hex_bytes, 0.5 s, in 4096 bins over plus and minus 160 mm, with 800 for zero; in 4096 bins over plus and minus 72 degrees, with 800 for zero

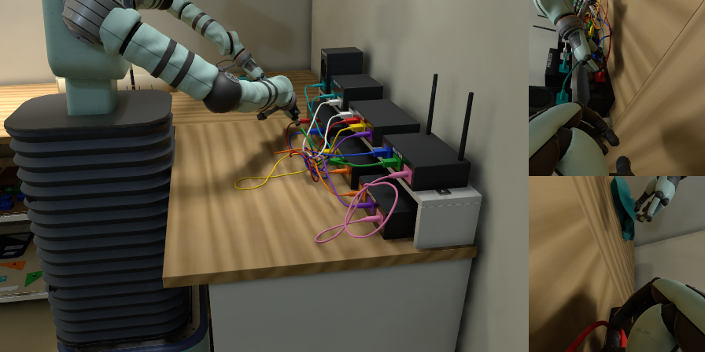R 96 504 1455, 47 86 18, 0 -21 98, 0, tips 13 29 91, 16 41 91, 6 38 52. L -7 459 1676, 45 85 29, -55 0 84, 8, tips 14 -25 90, 15 -54 92, 6 -37 62. Base. Camera 531, -1 43 90, 100 2 0

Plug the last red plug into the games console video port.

7B67FD828800800800FFF80F8477DF8137CA7D18008008008028027FD800800800E858008008008008008008008008007FC800800
